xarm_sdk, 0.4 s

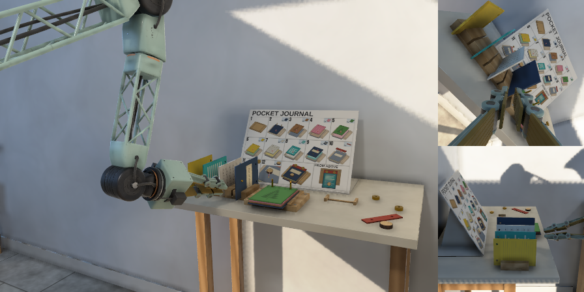R 836 -150 68, 93 -25 -28, 5 -65 76, 13. Base. Camera -139 -732 423, 85 50 -19, 50 -87 -4
arm.set_servo_cartesian([835.7, -150.2, 67.5, 110.2, -35.8, 62.6])
arm.set_gripper_position(63)
base.move(0.0, 0.0, 0.0)

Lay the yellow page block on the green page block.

arm.set_servo_cartesian([848.7, -36.0, 75.2, 143.6, -64.7, 32.8])
base.move(-0.2, 0.1, 0.0)
